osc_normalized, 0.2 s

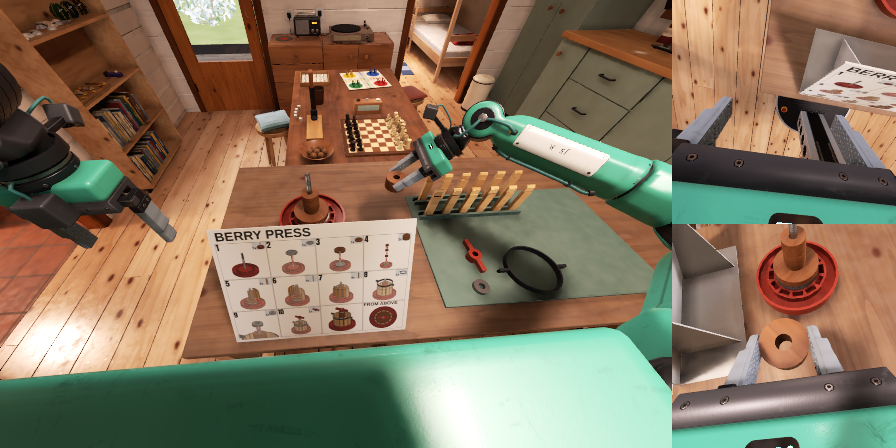R 566 -197 233, 4 70 -71, 100 -6 0, 50. L 349 298 337, 0 0 -100, 1 -100 0, 110. Base. Camera 129 -6 618, 61 -5 -79, -8 -100 0

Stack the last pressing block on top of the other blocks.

[0.016, 0.340, 0.061, 0.000, 0.003, 0.084, 0.26, 0.000, 0.000, 0.000, 0.000, 0.000, 0.000, -1.00, 0.000, 0.000, 0.000]
